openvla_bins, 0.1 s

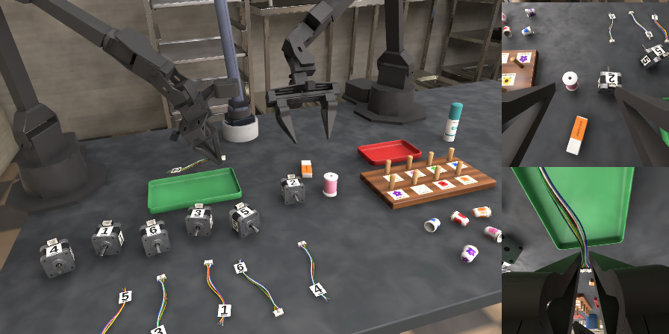R -67 -19 729, 47 76 45, -11 -46 88, 9. L 121 -63 706, 15 97 -20, -99 14 -11, 66. Camera 419, -6 -86 -50

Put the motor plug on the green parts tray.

127 129 130 126 126 127 18 128 128 128 128 128 128 253
